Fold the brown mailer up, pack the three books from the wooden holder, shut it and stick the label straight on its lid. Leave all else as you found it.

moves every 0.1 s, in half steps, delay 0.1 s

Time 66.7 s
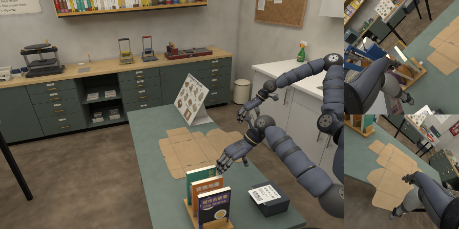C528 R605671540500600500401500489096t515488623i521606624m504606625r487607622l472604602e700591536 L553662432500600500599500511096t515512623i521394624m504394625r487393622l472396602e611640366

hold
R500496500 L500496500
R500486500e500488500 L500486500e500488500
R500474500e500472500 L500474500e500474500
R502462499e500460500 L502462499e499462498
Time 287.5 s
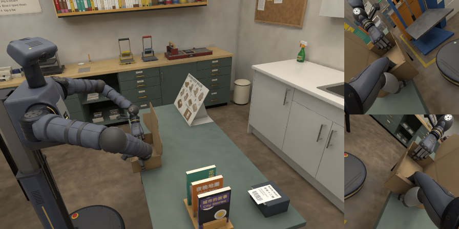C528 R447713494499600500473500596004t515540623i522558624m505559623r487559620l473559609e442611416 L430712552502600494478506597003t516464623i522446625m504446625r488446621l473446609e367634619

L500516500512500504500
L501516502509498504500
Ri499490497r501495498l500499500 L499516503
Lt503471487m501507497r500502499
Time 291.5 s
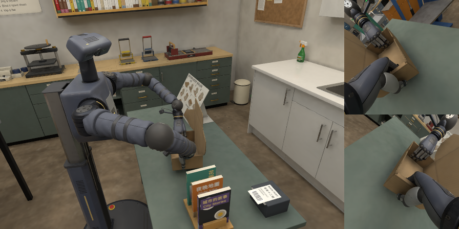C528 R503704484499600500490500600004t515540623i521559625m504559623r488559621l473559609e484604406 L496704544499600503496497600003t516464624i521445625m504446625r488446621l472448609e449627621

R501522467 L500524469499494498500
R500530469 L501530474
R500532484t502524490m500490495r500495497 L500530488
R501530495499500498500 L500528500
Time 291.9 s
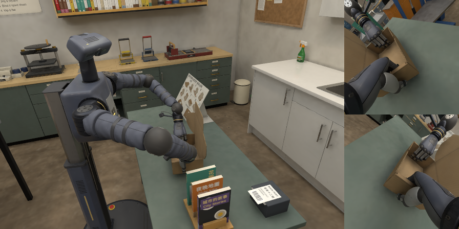C528 R503708479499600500489500599004t515540623i521559625m504559623r488558620l473558609e482607403 L497708539500600502494498600004t516464624i521446625m504446625r488446621l472447609e451630619

R500524500t502518493i500491497m500492497r500496498 L500522504t501478491i499512495m500505498r500502500l500502500
R500514500t501506498i500497499m501497499r501499500 L500512504t500492498i500504499m500502500r500501500l500501500
Rt500499499i500501500m501501500r500501501l500501500 L501504502500498500500t500501500i500499500m500499500r500499500l500499500
R501504497500500500500t500498499i500502500m501502500r500502501l500503500 Lt500502500i500498500m500498500r500498499
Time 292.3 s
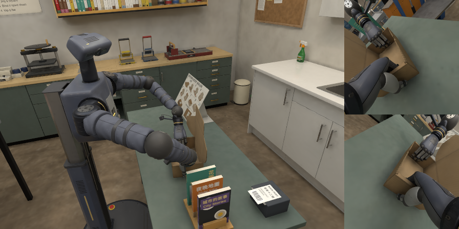C528 R503713479500600500489500599004t515539624i521559625m504559624r488558620l473558609e482610404 L497712539500600502494498600004t516465624i521445625m504445625r488445621l472447609e452632618

Rt500497500i500503500m500503500r500503500 Lt500503500i500497500m500497500r500496500l501499499
Rt500496500i500504500m500504500r500504500l500505500 Lt500504500i500496500m500496500r500495500
Rt500489501i500508500m500510501r500509500l500509500 Lt500509500i500489500m500489500r500491501l499485500
Rr500506501l500509500 L498500501t500507500r500490501l499480500
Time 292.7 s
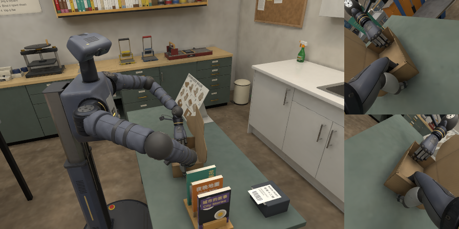C528 R503713478500600500489500599012t515536623i521563625m504563624r488562621l473562609e482611404 L497713539500600502494498600011t516468624i521442625m504442625r488442621l473445609e452632618

Rt500492501i500503500m500504501 Ll500486500
Rm500499500r500501500 L500500500m500497500r500496500
Ll500501500
hold
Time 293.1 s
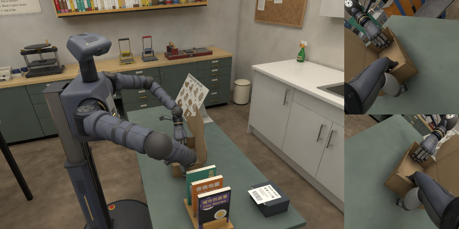C528 R503713478500600500489500599028t515526624i521568625m504569625r488568621l473570609e482611404 L497713539500600502493498600028t516475624i521432625m504432625r488432622l473428609e451632618

R500494500t500498500i500502500m500501500r500502500l499502500 L500492500t499501500i500498500m500498500r500498500l500499500
R499458503 L500454500
R499420505t500496500i500503500m500503500r500504500l500504500e488452479 L499414503t500503500i500496500m500497500r500496500l500497500e496454521
R500402504t500497500e479452468 L500396507499496498500e490444527
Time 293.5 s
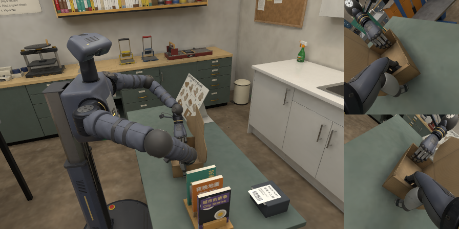C528 R503707479500600500489500599031t515524624i521570625m504570625r488570621l472572609e482608404 L497706539500600502493498600031t515476624i521430625m504430625r487430622l473427609e451631619

R502400499t500497500i500503500m500503500r500503500l500503500e475460466 L498400515497488499500m500498500l500498500e479450531
R510404485500496500500t500498500 L500418523497478499500
R518412468500494500500t500497500i500502500m500503500r500502500l500502500 L501440532495470499500
R524418455501492502500t500498500 L503458536493464497500
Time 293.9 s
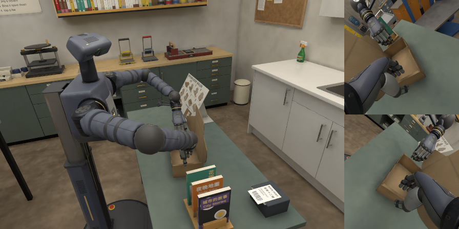C528 R504687477501600500487500599037t515521624i521573625m504573625r488574621l473576609e477598396 L497687543501600500482500598036t515478624i521428625m504428625r487427622l473425609e447620625

R526422447499492503500t500498500i500502500m500502500r500502500l500502500 L501470537493464497500
R529422443498490501500 L502474534493464497500
R530424442500490500500t500498500i500502500m500501500r500502500l500502500 L503478533493464497500
R532434437500490500500 L505480532494464494500
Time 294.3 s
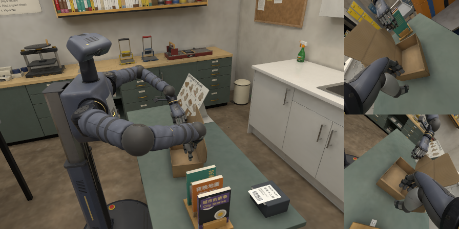C528 R511669465501600500481500598041t515519624i521575625m504575625r488576621l473578609e470593389 L497680551504600496456506590036t515478624i521428625m504428625r487427622l473425609e436616632

R534444428498490501500 L505484532495464496500
R536456420498488501500 L505486532493464497500
R535468414500486500500 L507486531493464497500
R529484408500488500500 L507486531495464496500
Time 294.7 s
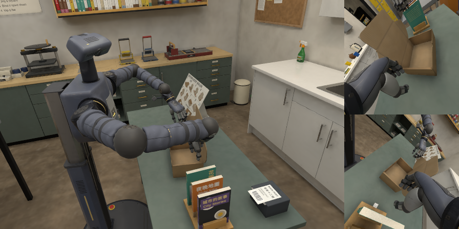C528 R518658450501600500473500596043t515517624i521576625m504576625r488577621l473579609e465592385 L499677558509599493434511574036t515478624i521428625m504428625r487427622l473425609e427614636

R521496410498490501500 L507486531495464496500
R511500444 L505488532492464495500
R503500482498498501500 L506488529493466497500
R500500500 L502492520496478498500
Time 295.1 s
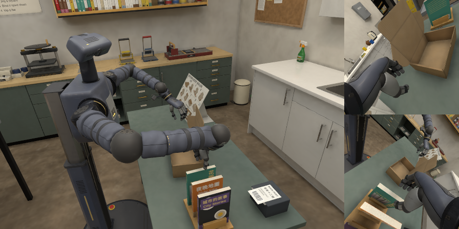C528 R522657435500600500467500594043t515517624i521576625m504576625r488577621l473579609e463594383 L500674564514599491417516554036t515478624i521428625m504428625r487427622l473425609e420614638

hold
hold
hold
hold
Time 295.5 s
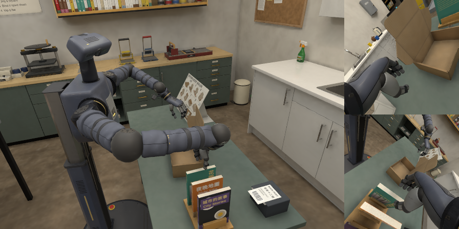C528 R522657435500600500467500594043t515517624i521576625m504576625r488577621l473579609e463594383 L501673566515598491414518548036t515478624i521428625m504428625r487427622l473425609e418614639

L500500500
R498498501
R497498502
L500500500
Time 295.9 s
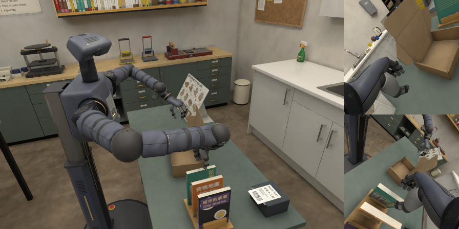C528 R521657435500600500467500594043t515517624i521576625m504576625r488577621l473579609e463594383 L501673566515598491414518548036t515478624i521428625m504428625r487427622l473425609e418614639

R499500498
hold
hold
R493520497t501503500i500499500r500497500l500497500
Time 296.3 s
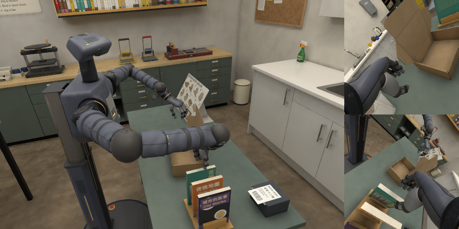C528 R521657435500600500467500594043t515517624i521576625m504576625r488577621l473579609e463594383 L501673566515598491414518548036t515478624i521428625m504428625r487427622l473425609e418614639

R488540496t501509499i500496500m500498500r500495500l500495500e494508494
R488550496t500502500i500499500m499500500e498510497
R493548497t501510498i499494499m500497499r500496500l500496500
R497542499t500501500i500497500m500497500
